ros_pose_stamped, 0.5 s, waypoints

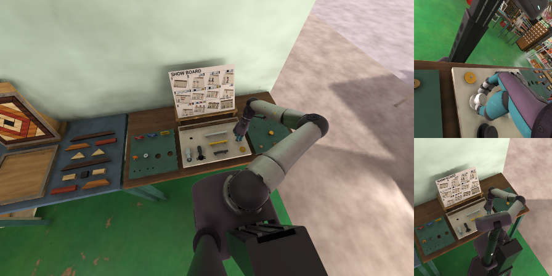R 427 -174 929, -1 0 -100, -74 67 1, 25, tips 14 25 124, 23 64 125, 6 66 126, -10 43 56, -22 42 51. Base. Head -12 60. Camera 8 138 1752, 49 -10 -87, -20 -98 0
pose: {position: {x: 0.4271, y: -0.1737, z: 0.9293}, orientation: {x: 0.408, y: -0.913, z: -0.001, w: 0.005}}
gripper: {position: 0.0253}
thumb: {thumb_x: 0.0138, thumb_y: 0.0246, thumb_z: 0.1243}
index: {index_x: 0.0232, index_y: 0.0641, index_z: 0.1250}
middle: {middle_x: 0.0058, middle_y: 0.0659, middle_z: 0.1259}
ring: {ring_x: -0.0101, ring_y: 0.0433, ring_z: 0.0558}
little: {little_x: -0.0220, little_y: 0.0422, little_z: 0.0508}
base: {forward: 0.0000, left: 0.0000, turn_left: 0.000}
head: {pan: -0.201, tilt: 1.049}

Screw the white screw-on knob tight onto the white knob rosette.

pose: {position: {x: 0.4284, y: -0.1737, z: 0.9295}, orientation: {x: 0.736, y: -0.677, z: 0.000, w: 0.002}}
gripper: {position: 0.0342}
thumb: {thumb_x: 0.0141, thumb_y: 0.0193, thumb_z: 0.1247}
index: {index_x: 0.0233, index_y: 0.0695, index_z: 0.1252}
middle: {middle_x: 0.0057, middle_y: 0.0711, middle_z: 0.1261}
ring: {ring_x: -0.0103, ring_y: 0.0436, ring_z: 0.0556}
little: {little_x: -0.0217, little_y: 0.0421, little_z: 0.0508}
base: {forward: -0.0001, left: -0.0002, turn_left: 0.000}
